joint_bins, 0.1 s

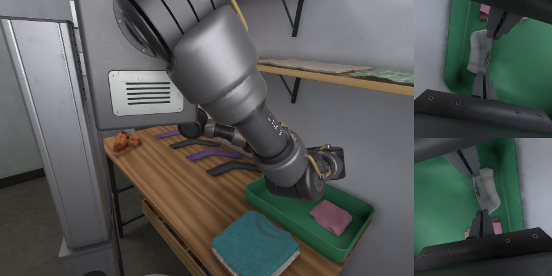R joints 38 2 -34 51 -40 -47 -42, 636 -40 71, 33 30 -89, 85 31 42, 3. L joints 24 -5 -36 67 12 -66 -47, 606 45 71, 46 -2 -89, -85 -31 -43, 3. Torso joints 934. Base. Camera 5 -546 585, 34 85 -41, 94 -35 5

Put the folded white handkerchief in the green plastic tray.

125 130 126 131 131 130 127 0 127 129 123 127 132 132 129 0 128 128 128 128
